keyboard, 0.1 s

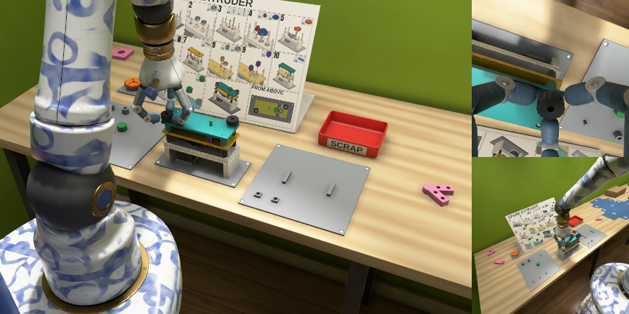R -152 581 877, 1 100 0, -81 0 59, 30, tips 0 -24 132, 20 11 132, -20 11 132. Base. Camera 694, -1 62 79, 100 1 0

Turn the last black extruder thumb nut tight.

> f1 q11
